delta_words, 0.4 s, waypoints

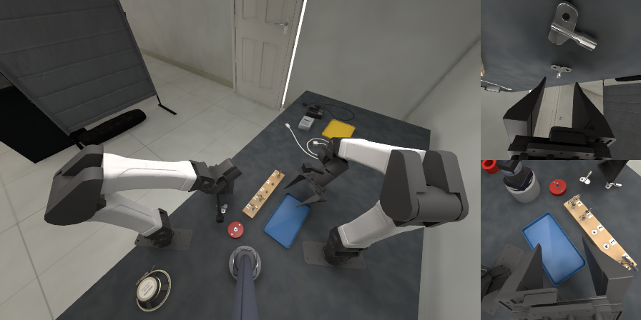R 186 526 278, -64 72 -26, -43 -5 90, 75. L -73 603 352, 8 76 64, -99 0 11, 52. Camera 641, 0 76 65, 100 0 0

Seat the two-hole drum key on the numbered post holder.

R tipaway 0 L right 4 down 25 away 4 tipaway 2
